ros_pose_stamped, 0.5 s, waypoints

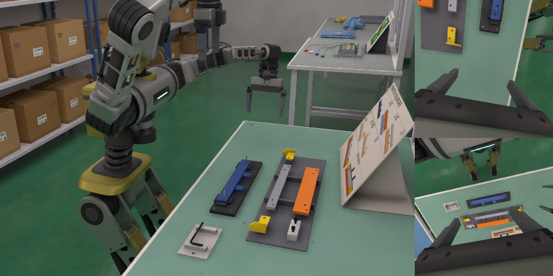R 278 -34 418, 0 0 -100, 0 100 0, 110. L 376 300 146, -2 -21 -98, -99 10 0, 110. Base. Camera 652 -1183 650, -29 88 -38, 95 31 -1
right_pose: {position: {x: 0.2776, y: -0.0339, z: 0.4178}, orientation: {x: 0.000, y: -1.000, z: 0.000, w: 0.000}}
right_gripper: {position: 0.1100}
left_pose: {position: {x: 0.3763, y: 0.2997, z: 0.1461}, orientation: {x: 0.665, y: -0.739, z: 0.070, w: 0.079}}
left_gripper: {position: 0.1100}
base: {forward: 0.0000, left: 0.0000, turn_left: 0.000}

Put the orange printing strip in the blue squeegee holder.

right_pose: {position: {x: 0.2778, y: -0.0339, z: 0.4182}, orientation: {x: 0.000, y: -1.000, z: 0.000, w: 0.000}}
left_pose: {position: {x: 0.3849, y: 0.2920, z: 0.1434}, orientation: {x: 0.691, y: -0.723, z: 0.018, w: 0.024}}
base: {forward: 0.0003, left: 0.0000, turn_left: 0.000}
